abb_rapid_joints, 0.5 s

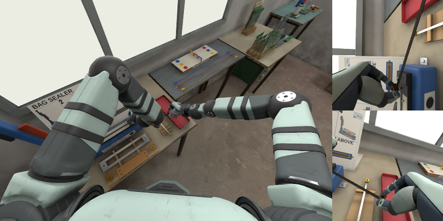R joints 91 24 51 95 5 17 -33, 517 16 121, -12 50 -86, 96 26 1, 3, tips 13 29 104, 13 51 106, 5 38 54, -8 35 49. L joints 108 -9 26 106 65 17 27, 465 211 120, -12 49 -87, -97 -26 -2, 5, tips 13 -24 104, 14 -46 105, 5 -37 55, -8 -35 49. Torso joints 839. Base. Head 4 57. Camera 126 5 758, 54 4 -84, 7 -100 0
T_ROB_R: MoveAbsJ [90.7,23.8,50.8,95.3,5.2,17.4,-33.1], vmax, fine, tool0;
T_ROB_R: g_MoveTo 3.3;
T_ROB_R: Set_thumb [13.3,28.7,104.2];
T_ROB_R: Set_index [13.5,51.4,105.5];
T_ROB_R: Set_middle [5.5,37.7,54.0];
T_ROB_R: Set_ring [-8.3,35.3,48.6];
T_ROB_L: MoveAbsJ [108.0,-9.3,25.7,106.1,65.0,16.8,26.5], vmax, fine, tool0;
T_ROB_L: g_MoveTo 4.9;
T_ROB_L: Set_thumb [12.7,-24.1,104.2];
T_ROB_L: Set_index [13.5,-46.3,105.5];
T_ROB_L: Set_middle [5.0,-36.9,55.2];
T_ROB_L: Set_ring [-8.2,-34.8,48.6];
Set_torso [838.6];
Set_base [0.0,0.0,0.0];
Set_head [4.0,56.9];

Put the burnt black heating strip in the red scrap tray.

T_ROB_R: MoveAbsJ [90.6,23.7,50.9,95.1,5.3,17.4,-33.1], vmax, fine, tool0;
T_ROB_R: g_MoveTo 0.0;
T_ROB_R: Set_thumb [13.9,33.9,102.8];
T_ROB_R: Set_index [13.3,46.5,103.4];
T_ROB_R: Set_middle [5.5,37.7,54.2];
T_ROB_R: Set_ring [-8.2,34.6,48.1];
T_ROB_L: MoveAbsJ [108.0,-9.2,25.6,106.0,64.9,16.9,26.4], vmax, fine, tool0;
T_ROB_L: g_MoveTo 0.0;
T_ROB_L: Set_thumb [12.7,-32.1,102.2];
T_ROB_L: Set_index [14.5,-40.3,103.5];
T_ROB_L: Set_middle [5.0,-36.8,54.9];
T_ROB_L: Set_ring [-8.2,-34.9,48.5];
Set_base [-4.0,6.5,-11.8];
